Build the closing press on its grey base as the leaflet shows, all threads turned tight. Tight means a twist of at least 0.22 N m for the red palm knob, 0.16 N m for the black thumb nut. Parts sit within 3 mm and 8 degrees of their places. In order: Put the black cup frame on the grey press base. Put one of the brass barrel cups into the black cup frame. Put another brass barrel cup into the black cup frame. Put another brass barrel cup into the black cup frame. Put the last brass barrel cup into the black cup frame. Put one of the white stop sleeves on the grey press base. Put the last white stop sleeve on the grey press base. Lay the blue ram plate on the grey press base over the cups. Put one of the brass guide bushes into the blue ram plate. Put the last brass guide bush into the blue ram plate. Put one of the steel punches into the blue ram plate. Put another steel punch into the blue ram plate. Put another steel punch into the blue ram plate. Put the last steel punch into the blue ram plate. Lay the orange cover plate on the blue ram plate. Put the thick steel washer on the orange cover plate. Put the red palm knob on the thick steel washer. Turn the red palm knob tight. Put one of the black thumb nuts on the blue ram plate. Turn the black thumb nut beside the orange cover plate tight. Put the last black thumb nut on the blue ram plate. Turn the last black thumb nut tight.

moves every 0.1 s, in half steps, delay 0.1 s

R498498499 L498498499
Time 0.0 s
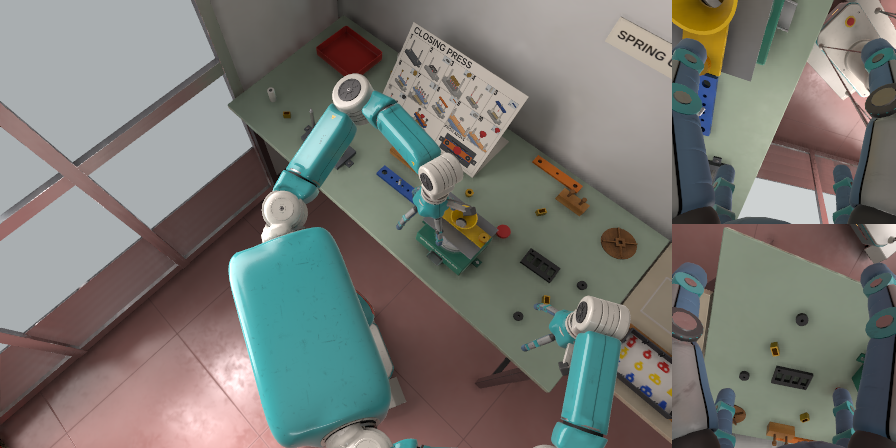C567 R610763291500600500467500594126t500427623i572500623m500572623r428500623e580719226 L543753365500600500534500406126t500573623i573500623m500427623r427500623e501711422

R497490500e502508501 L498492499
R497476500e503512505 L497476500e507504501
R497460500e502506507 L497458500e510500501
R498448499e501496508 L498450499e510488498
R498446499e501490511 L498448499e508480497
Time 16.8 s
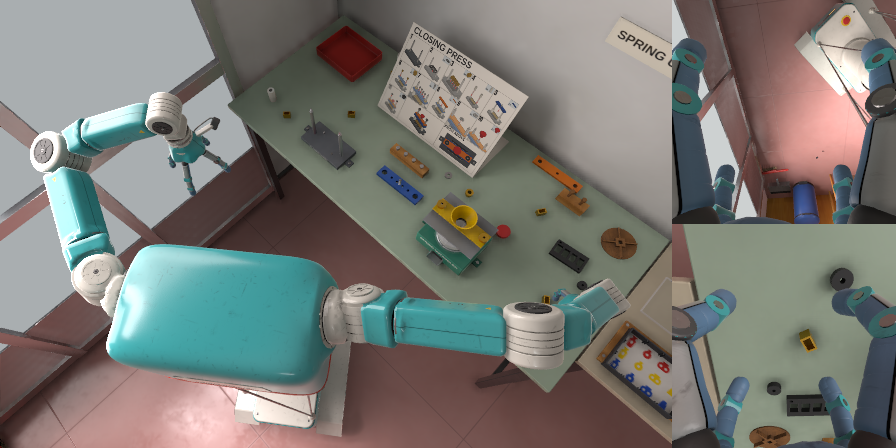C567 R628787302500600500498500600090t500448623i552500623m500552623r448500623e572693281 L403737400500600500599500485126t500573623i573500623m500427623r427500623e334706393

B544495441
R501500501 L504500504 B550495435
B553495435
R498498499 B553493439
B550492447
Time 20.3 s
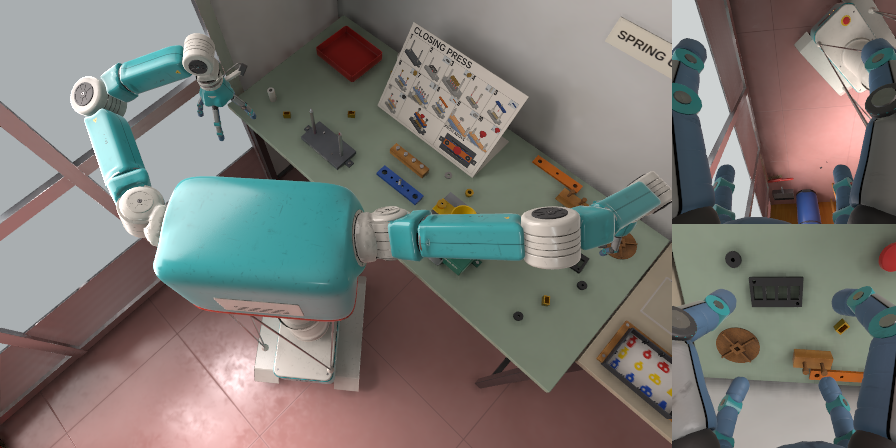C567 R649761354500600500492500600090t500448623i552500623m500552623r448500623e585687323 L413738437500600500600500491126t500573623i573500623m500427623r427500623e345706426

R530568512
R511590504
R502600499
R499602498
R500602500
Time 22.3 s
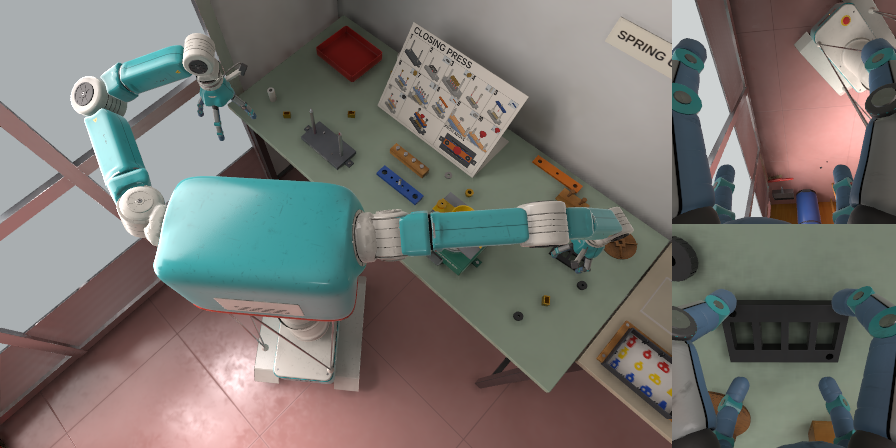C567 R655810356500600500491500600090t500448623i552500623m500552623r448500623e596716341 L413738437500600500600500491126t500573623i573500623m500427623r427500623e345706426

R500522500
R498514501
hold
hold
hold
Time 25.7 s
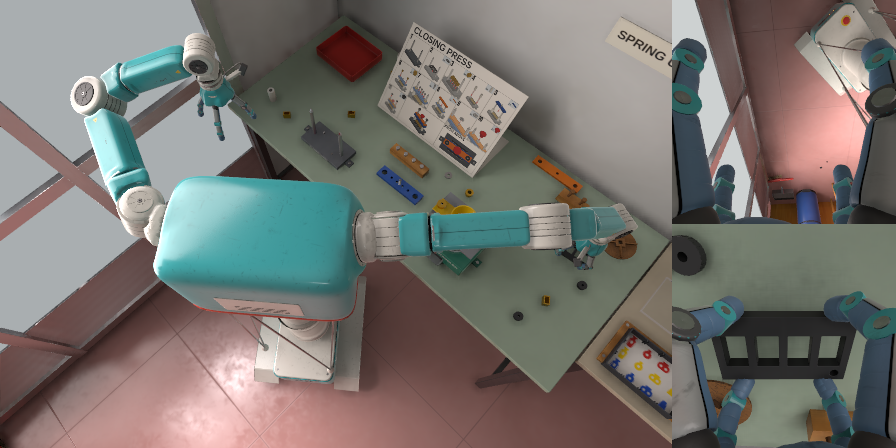C567 R655805356500600500491500600077t500454623i545500623m500545623r456500623e595713339 L413738437500600500600500491126t500573623i573500623m500427623r427500623e345706426

E365500
E380500
E408500
R500498498 E443500
Rm501474495
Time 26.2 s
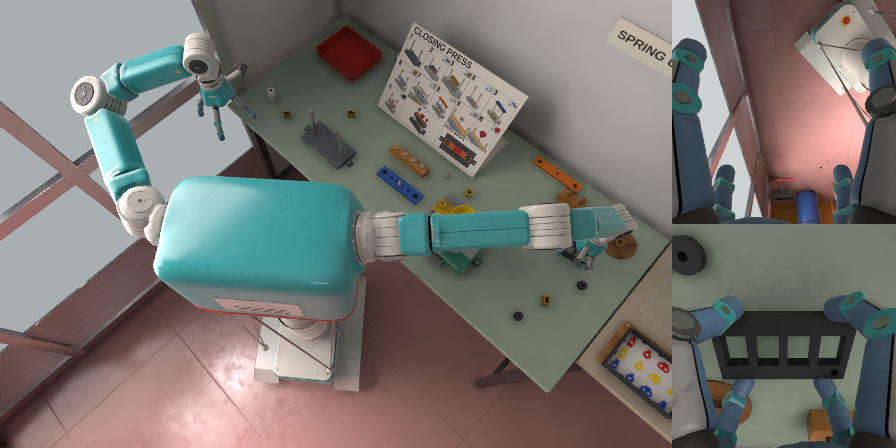C567 R655805356500600500491500600077t500454623i545500623m500545623r456500623e595713339 L413738437500600500600500491126t500573623i573500623m500427623r427500623e345706426

Rm501474495
Rm501475495
Rm501475495
Rm501475495
Rm501475495
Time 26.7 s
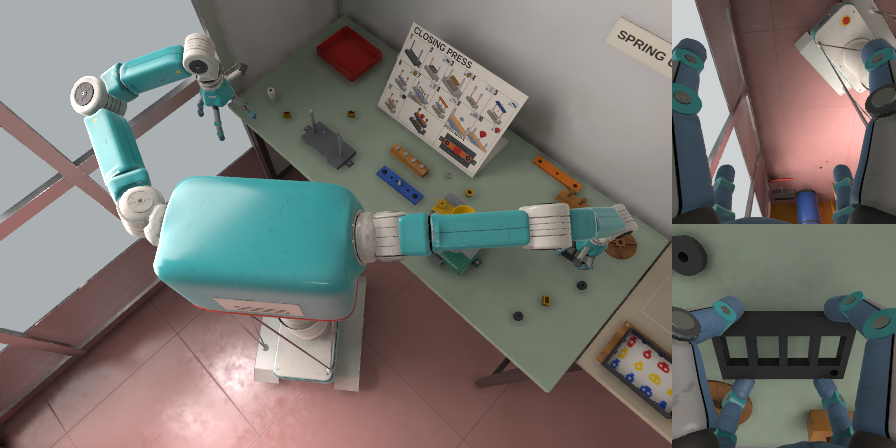C567 R655805356500600500491500600077t500454623i545500623m500545623r456500623e595713339 L413738437500600500600500491126t500573623i573500623m500427623r427500623e345706426

R496492500500498500500m502475495
R479462511500484500500m502475495r525499495
R459428523500470500500m502475495r525499495
R450412527500464500500m502475495r525499495
R448412528500462500500m502475495r525499495
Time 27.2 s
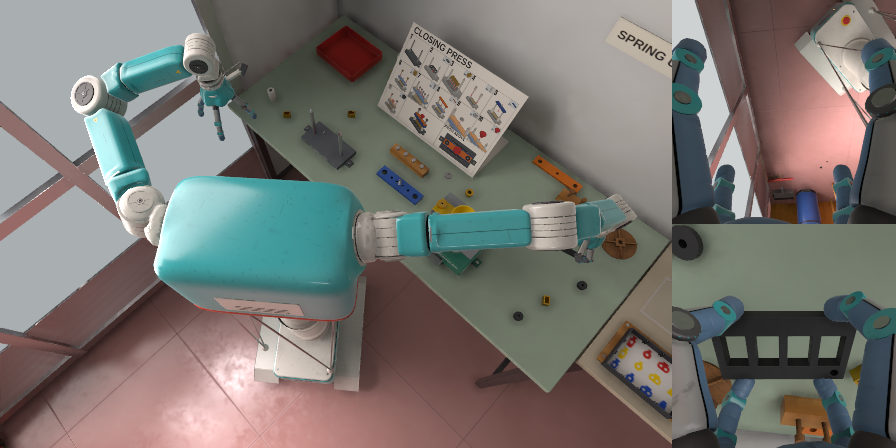C567 R649795359500600500477500597077t500454623i545500623m500545623r456500623e594704336 L413738437500600500600500491126t500573623i573500623m500427623r427500623e345706426

R450414527500462500500m502475495r525499495
R448414528500462500500m502475495r525499495
R446418530500462500500m502475495r525499495
R444424532500462500500i474499495m502475495r525499495
R442434532500462502500i474499495m502475495r525499495
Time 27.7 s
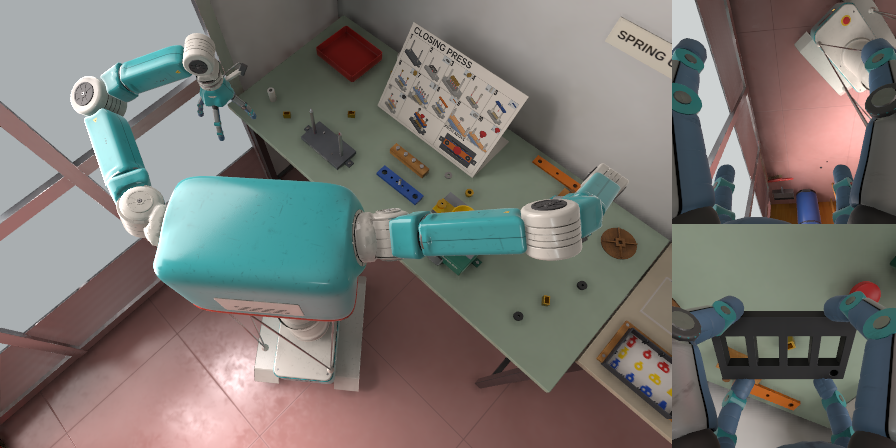C567 R635773367501600499444501583077t500454623i545500623m500545623r456500623e586687327 L413738437500600500600500491126t500573623i573500623m500427623r427500623e345706426

R436444534500462502500i474499495m502475495r525499495
R430456539500462500500i474499495m502475495r525499495
R427464543502462500500i474499495m502475495r525499495
R423474543500462502500i474499495m502475495r525499495
R419484545500462502500i474499495m502475495r525499495
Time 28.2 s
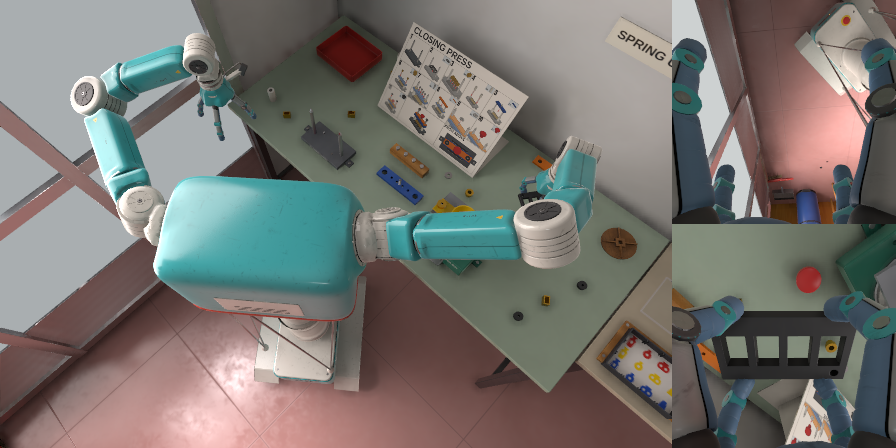C567 R616761378501600500419501558077t500454623i545500623m500545623r456500623e581679322 L413738437500600500600500491126t500573623i573500623m500427623r427500623e345706426

R415492550500464500500i474499495m502475495r525499495
R411496550500464500500i474499495m502475495r525499495
R411498550500462500500i474499495m502475495r525499495
R411498550500462502500i474499495m502475495r525499495
R411498550500462502500i474499495m502475495r525499495
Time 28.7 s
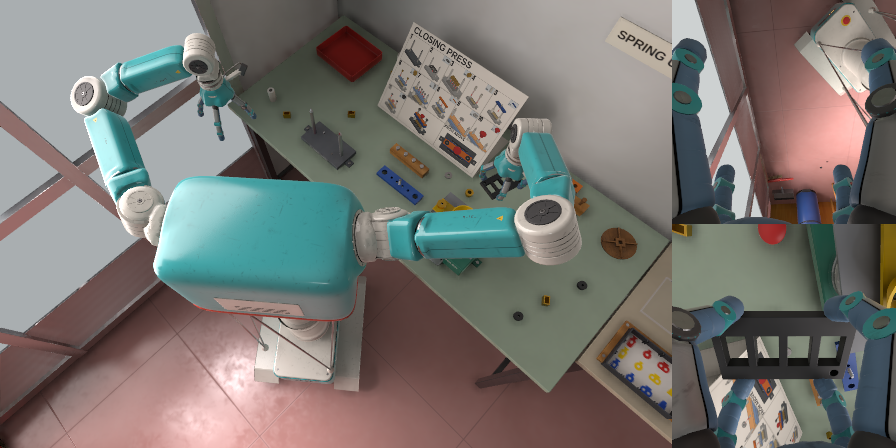C567 R591760393500600499403500523077t500454623i545500623m500545623r456500623e583682325 L413738437500600500600500491126t500573623i573500623m500427623r427500623e345706426

R413498550500462500500i474499495m502475495r525499495
R413496550502462500500i474499495m503475495r525499495
R413496550500462500500i474499495m503475495r525499495
R413498550500462500500i474499495m503475495r525499495
R411498550500464502500i474499495m503475495r525499495
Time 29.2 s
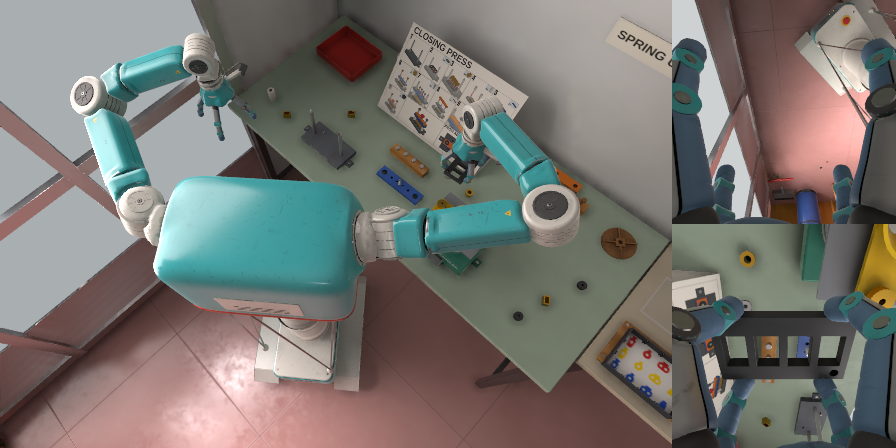C567 R569760405501600499400500491077t500454623i545500623m500545623r456500623e590692336 L413738437500600500600500491126t500573623i573500623m500427623r427500623e345706426

R411498550500464502500i474499495m503475495r525499495
R411496550500462500500i474499495m503475495r525499495
R411496550500462500500i474499495m503475495r525499495
R411498550500462500500i474499495m503475495r525499495
R411498550500462500500i474499495m503475495r525499495
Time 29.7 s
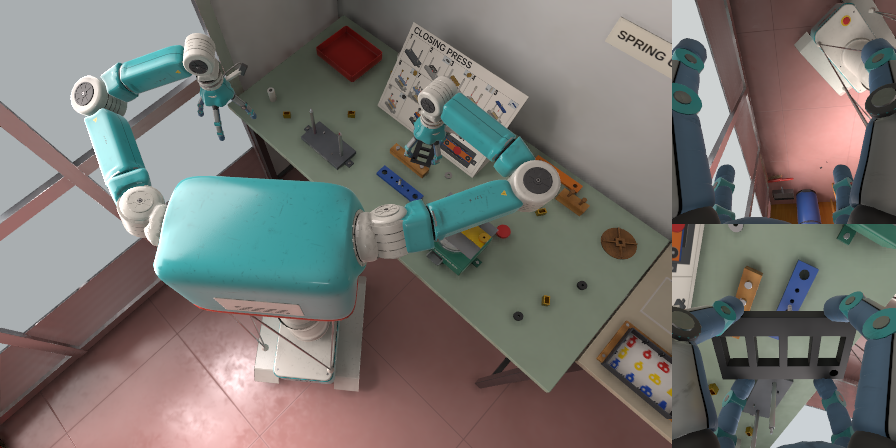C567 R545760419500600499410500457077t500454623i545500623m500545623r456500623e593713362 L413738437500600500600500491126t500573623i573500623m500427623r427500623e345706426

R411498550502462502500i474499495m503475495r525499495
R411498548502462502500i474499495m503475495r525499495e450514592
R411496548500462500500i474499495m503475495r525499495e444498588
R411496550500462500500i474499495m503475495r525499495e439494582
R411496550500462500500i474499495m503475495r525499495e433484577
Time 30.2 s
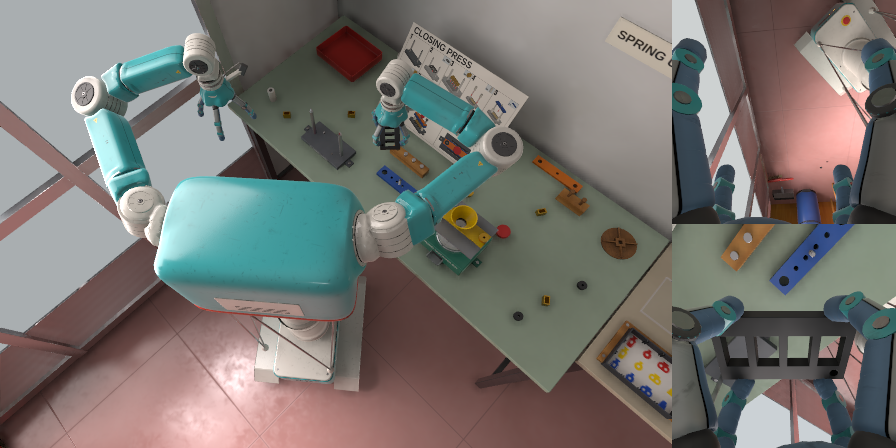C567 R521760433500600499430499428077t500454623i545500623m500545623r456500623e580721389 L413738437500600500600500491126t500573623i573500623m500427623r427500623e345707426

R413496548500462500500i474499495m503475495r525499495e429488571
R413496548502462502500i474499495m503475495r525499495e424496565
R411500548502462502500i474499495m503475495r525499495
R411496550502464500500i474499494m503475494r525499495
R413500548500464500500i474499494m503475494r525499495
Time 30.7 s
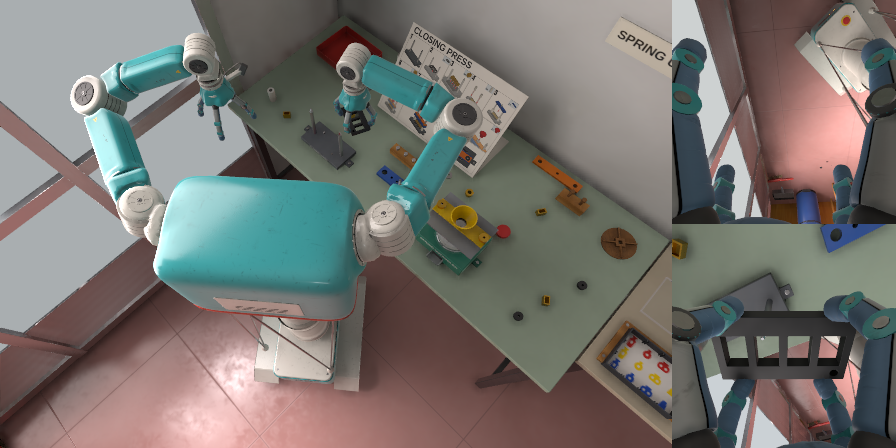C567 R498760447500600499460499408077t500454623i545500623m500545623r456500623e560719408 L413738437500600500600500491126t500573623i573500623m500427623r427500623e345706426

R417504546500462500500i474499495m503475495r525499495
R427526541500462500500i474499495m503475495r525499495
R438548534502464502500i474499495m504475495r525499495
R456568525502472502500i474498494m504475494r525498495
R473570516502480500500i474498494m504475494r525498495
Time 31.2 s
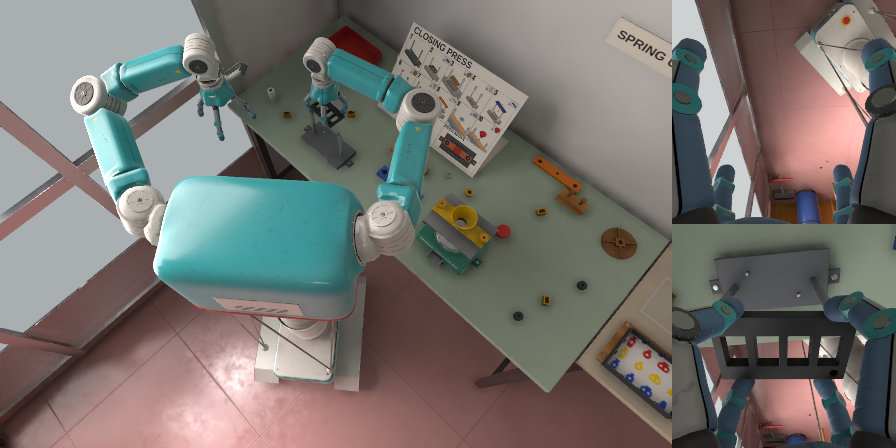C567 R478768459500600499493499400077t500454623i545500623m500545623r456500623e538721418 L413738437500600500600500491126t500573623i573500623m500427623r427500623e345706426

R488544507i474498495m504475495r525498495
Ri474498495m504475495r525498495
Ri474498494m504475495r525498495
Ri474498494m504475495r525498495
Ri474498494m504475495r525498495
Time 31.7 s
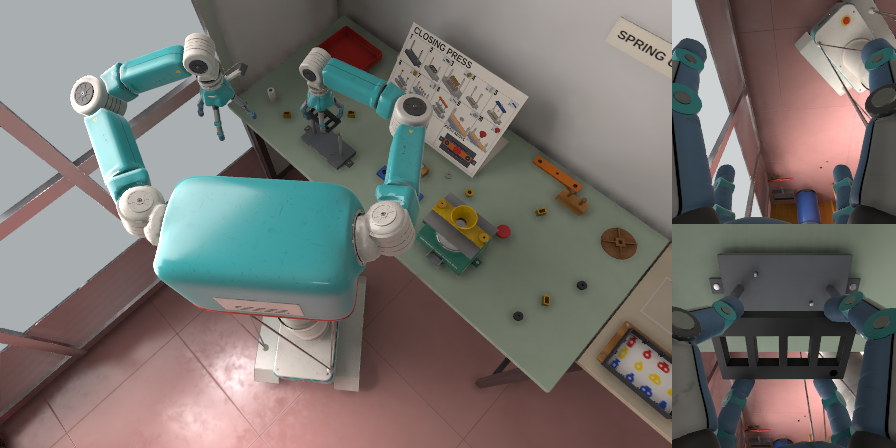C567 R476776460500600499499499400077t500454623i545500623m500545623r456500623e534726419 L413738437500600500600500491126t500573623i573500623m500427623r427500623e345706426

Ri474498494m504475495r525498495
Ri474498494m504475495r525498495
Ri473498494m504475495r525498495
Ri473498494m504475495r525498495
R500496498i474498494m504475495r525498495
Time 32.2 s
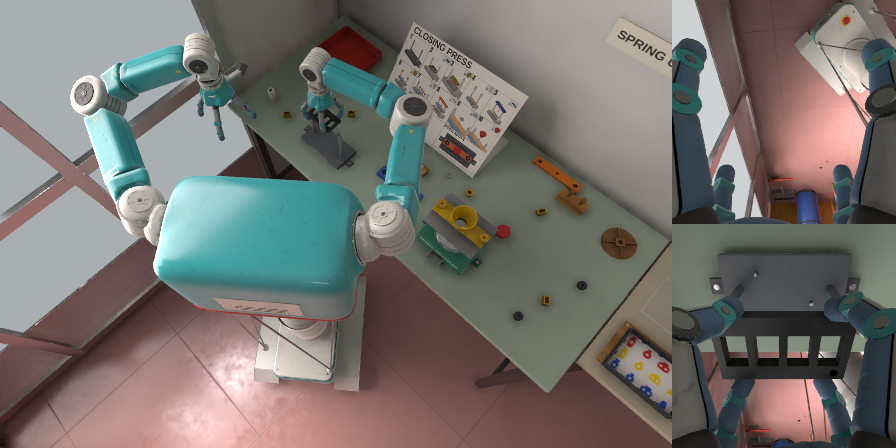C567 R476776460500600499499499400077t500454623i545500623m500545623r456500623e534726419 L413738437500600500600500491126t500573623i573500623m500427623r427500623e345706426

Ri474498494m504475494r525498495
Ri474498494m504475495r525498495
R502512498i474498494m504475495r524498495
R504544498498498500500i474498494m504475495r524498495
R504570498i474498494m504475495r524498495
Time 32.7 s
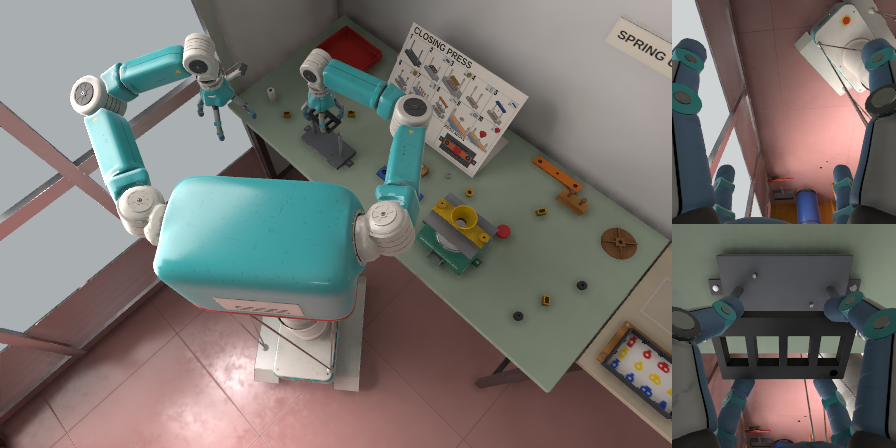C567 R476779460500600499499499400077t500454623i545500623m500545623r456500623e534727419 L413738437500600500600500491126t500573623i573500623m500427623r427500623e345706426

R502582500500500500500i474498494m504475495r524498495
R500586498i474498494m504475494r524498495
R500584498i474498494m504475494r524498495
R502572498i474498494m504475494r524498495e492532495
R500552498i474498494m504475494r524498495
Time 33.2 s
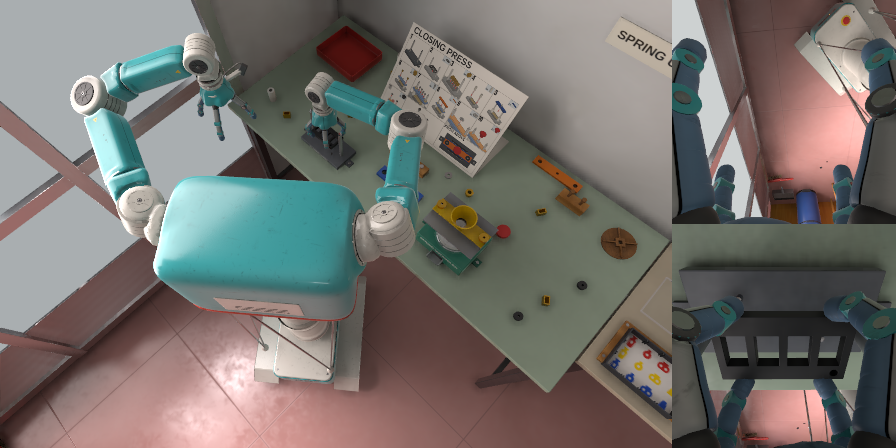C567 R477802460500600498500498400077t500454623i545500623m500545623r456500623e533739417 L413738437500600500600500491126t500573623i573500623m500427623r427500623e345706426

R500528498i474498494m504475494r524498495
R500510498i474498494m504475494r524498495
Ri474498494m504475494r524498495
Ri474498494m504475494r524498495
Ri474498494m504475494r524498495
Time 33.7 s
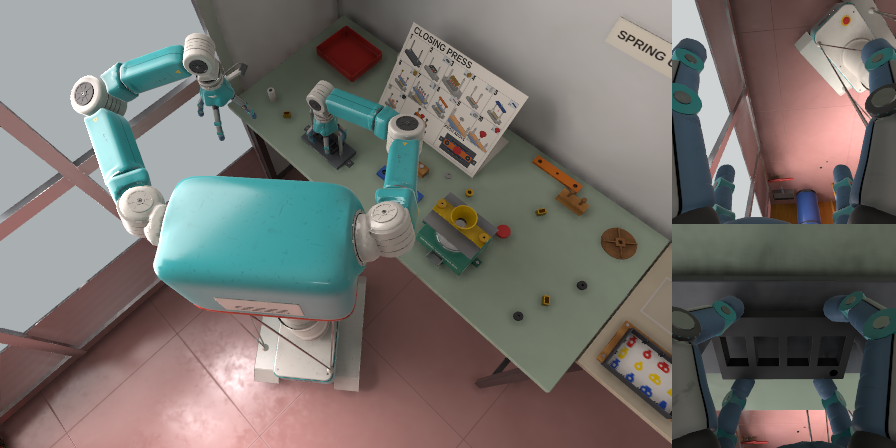C567 R477808460500600499500499400077t500454623i545500623m500545623r456500623e532742416 L413738437500600500600500491126t500573623i573500623m500427623r427500623e345706426

Ri474498494m504475494r524498495
R500500498500502500500i474498494m504475494r524498495
R500502498i474498494m504475494r524498495
Ri474498494m504475494r524498495
Ri474498494m504475494r524498495
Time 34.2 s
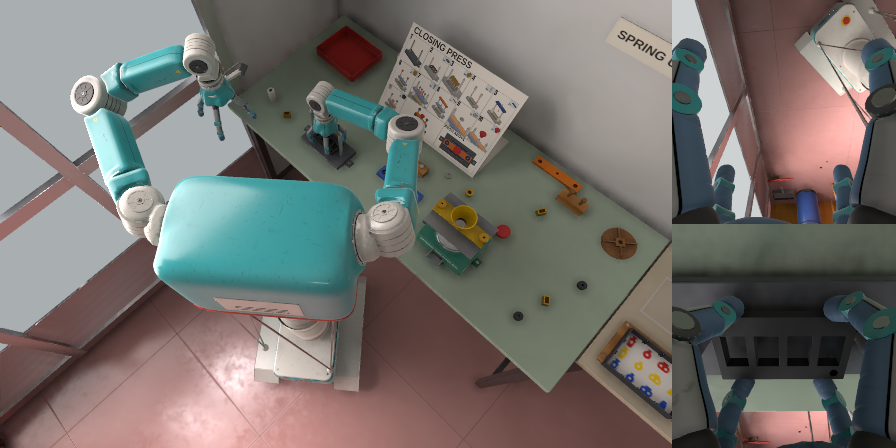C567 R477808460500600499499499400077t500454623i545500623m500545623r456500623e532742416 L413738437500600500600500491126t500573623i573500623m500427623r427500623e345706426

Ri474498494m504475494r524498495
Ri474498494m504475494r524498495
Ri474498494m504475494r524498495
R500498498502500500500i474498494m504475494r524498495
R500500498i474498494m504475494r524498495
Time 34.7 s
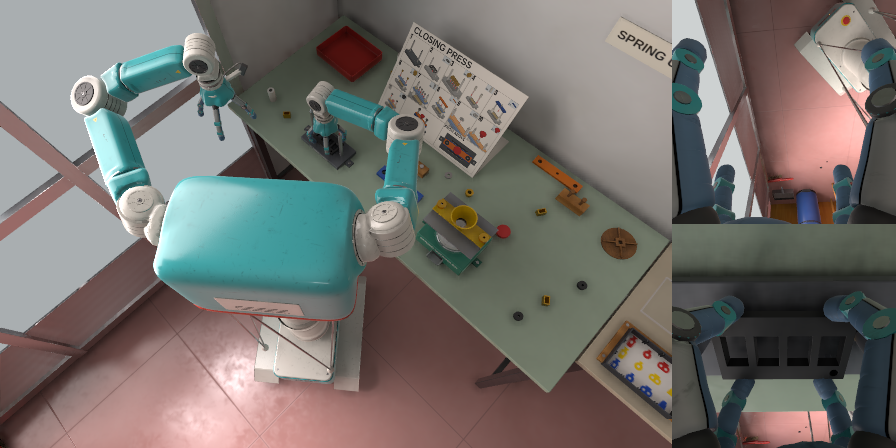C567 R477808460500600499499499400077t500454623i545500623m500545623r456500623e532742416 L413738437500600500600500491126t500573623i573500623m500427623r427500623e345706426

R500504498i474498494m505475494r524498495
R500508498i474498494m505475494r524498495
R500510498i474498494m505475494r524498495
R500506498i474498494m505475494r524498495
Ri474498494m505475494r524498495
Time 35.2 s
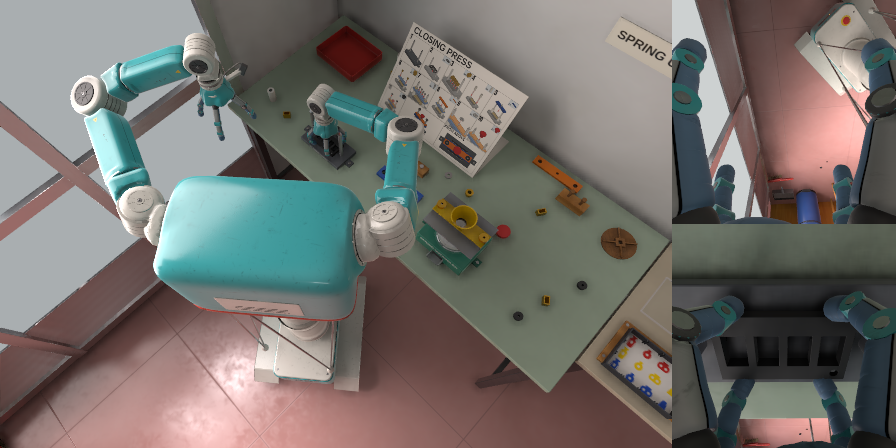C567 R477811460500600499499499400077t500454623i545500623m500544623r456500623e532744416 L413738437500600500600500491126t500573623i573500623m500427623r427500623e345706426

Ri474498494m505475494r524498495
Ri474498495m505475495r524498496
Ri474498495m505475495r524498496
Rt500508499i486499498m502487498r512499498
Rt500499500i499500500m500499500r501500500
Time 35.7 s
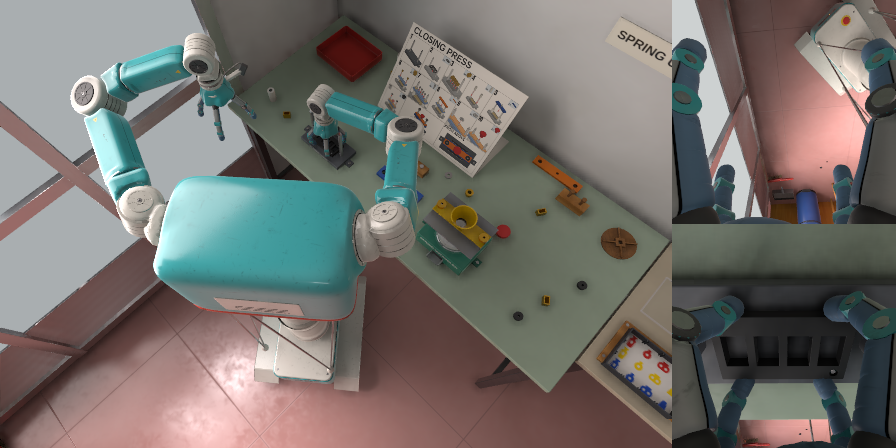C567 R477811460500600499499499400077t500454623i545500623m500545623r456500623e532744416 L413738437500600500600500491126t500573623i573500623m500427623r427500623e345706426

Rt500499500i501500500m500501500r499500500
Rt500498500i502500500m500502500r498500500
Rt500497500i503500500m500503500r497500500
Rt500496500i504500500m500503500r497500500
Rm500503500r497500500
Rt500499500
R500482498
R500456500
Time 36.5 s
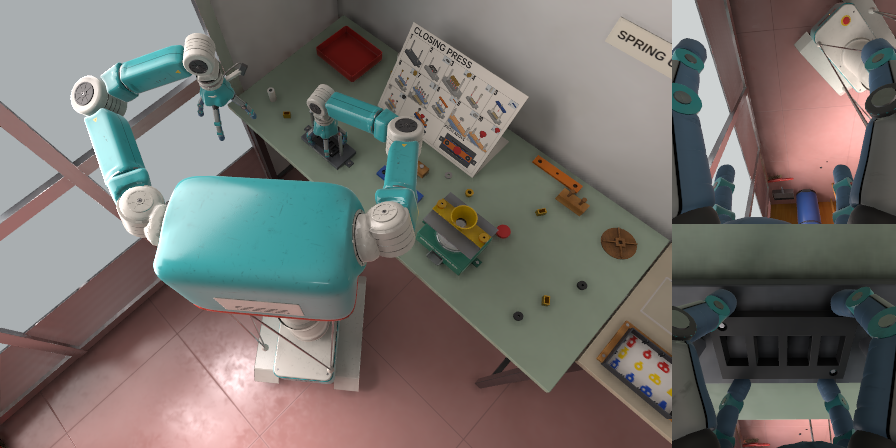C567 R477811460500600499499499400088t500449623i551500623m500550623r450500623e532743416 L413738437500600500600500491126t500573623i573500623m500427623r427500623e345706426

R500452500
R500474498
hold
hold
R500450498
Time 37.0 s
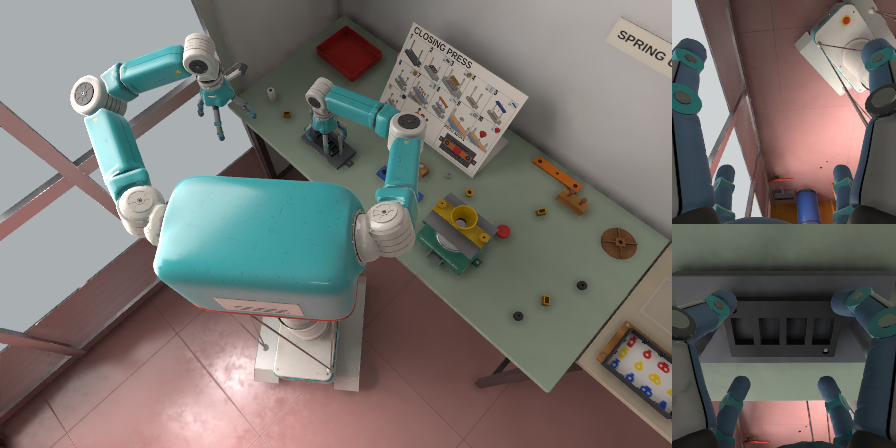C567 R477804460500600499499499400088t500449623i551500623m500550623r450500623e533740416 L413738437500600500600500491126t500573623i573500623m500427623r427500623e345706426

R500404498
R500384498
R504392496t500505500i495500500m500495500r505500500
R518408497500508502500t500513500i488500500m500487500r512500500
R536430500500518502500i488500500r512500500
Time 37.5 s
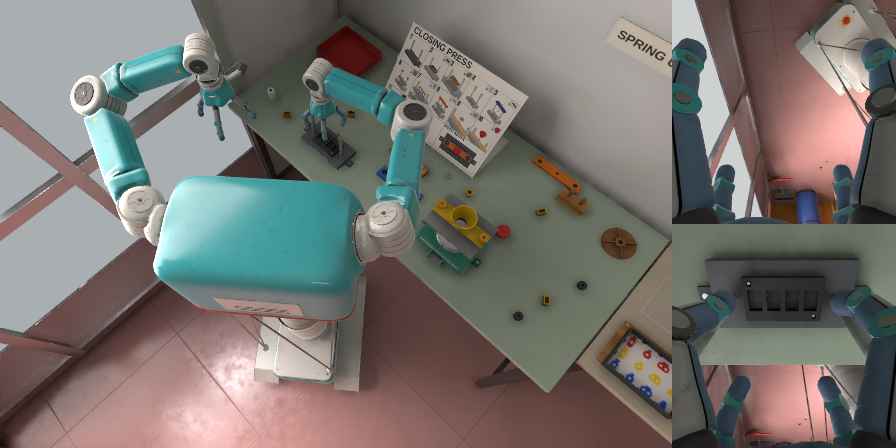C567 R477783460500600500499500400087t500450623i550500623m500550623r450500623e535730418 L413738437500600500600500491126t500573623i573500623m500427623r427500623e345706426

R556454504500528500500t500511500i488500500m500488500r512500500
R571470505500534500500t500511500i488500500m500488500r512500500e551480485
R578478505500538500500t500512500i488500500m500488500r512500500
R580478505500538500500t500511500i488500500m500490500r511500500
R581480507500538500500t500504499i493500499m500493499r507500499
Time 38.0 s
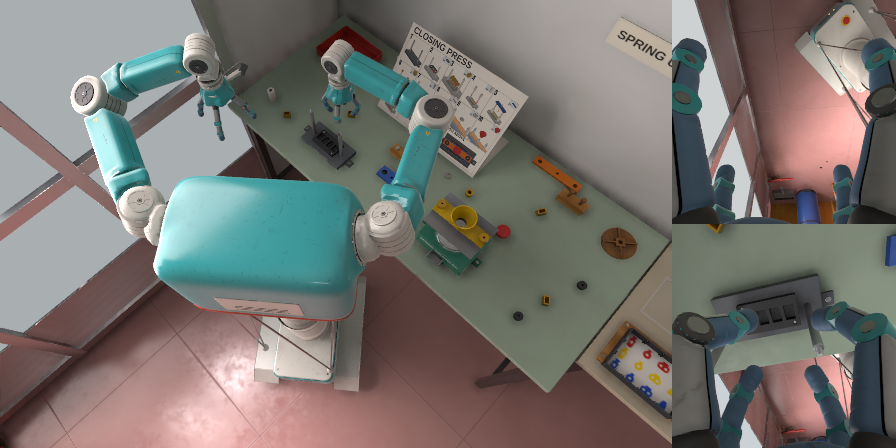C567 R492771461500600500473500404049t500469623i533500623m500531623r468500623e547723415 L413738437500600500600500491126t500573623i573500623m500427623r427500623e345706426

R574480505500536500500t500502500i498500500m500498500r502500500
R546488503500522500500t500504499i495500499m500495499r505500499
Rt500510497i486500495m500487495r514500495
Rt500501499i497500499m500497499r503500499
R498496498500500498500t500497501i503500501m500503501r497500501
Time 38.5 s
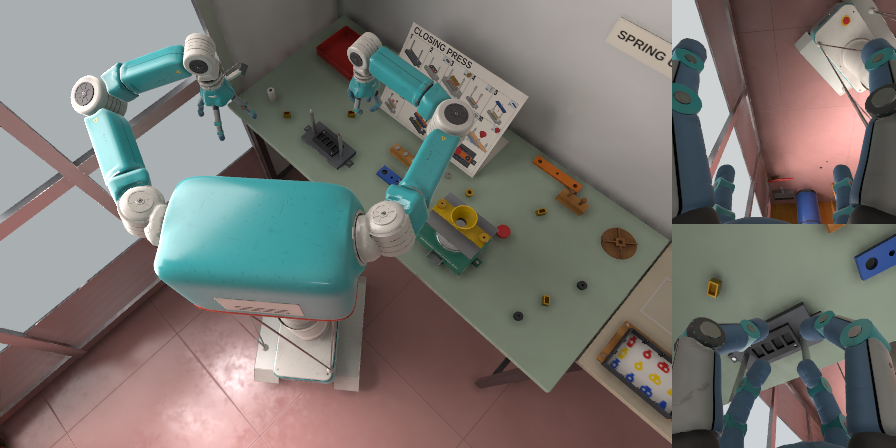C567 R507768463499600500450500413026t500480621i519500621m500519620r481500621e556722410 L413738437500600500600500491126t500573623i573500623m500427623r427500623e345706426

Rm500507503r493500503
Ri504500502
Rm500502501
hold
B500500505
